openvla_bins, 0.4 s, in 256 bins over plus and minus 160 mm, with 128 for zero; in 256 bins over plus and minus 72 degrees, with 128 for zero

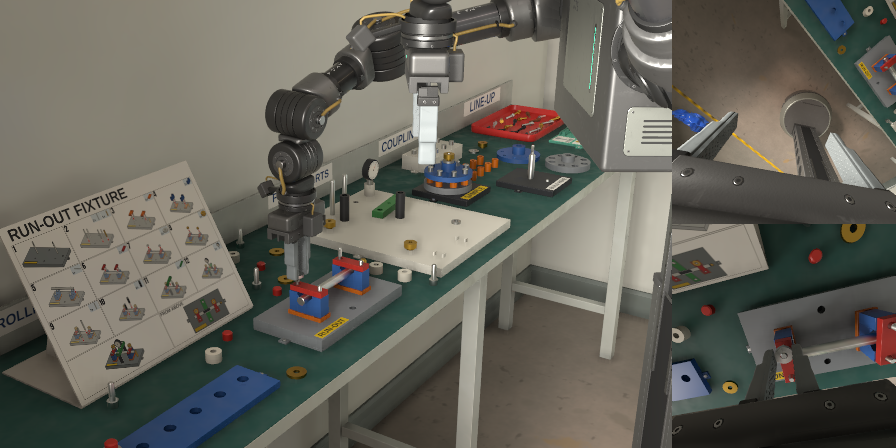R -68 82 1689, 0 93 36, 56 -30 77, 21. L 111 -106 1194, 0 93 37, 2 -37 93, 110. Base. Camera 781, 0 -93 -37

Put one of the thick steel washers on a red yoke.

128 135 131 128 128 128 0 128 128 128 128 128 128 255 128 128 128
